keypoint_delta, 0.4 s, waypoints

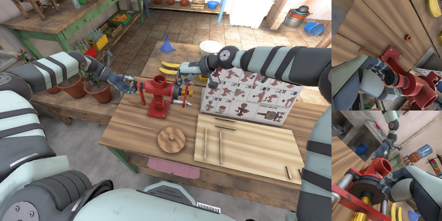R 65 386 417, -23 97 10, -89 -26 38, 0, tips 13 44 98, 22 40 104, 4 35 99, -8 34 51. L -149 435 461, 98 0 -21, -2 -100 -7, 45, tips 12 -11 104, 18 -68 105, 4 -68 106, -11 -68 102. Base. Camera 607, 0 82 58, 100 0 0

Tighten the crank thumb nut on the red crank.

R499508500506501497498500501t493495502i504506502m499506504r500500500 L501499500503506510498497491t500500501i500500500m500500500r500500500 B500500500
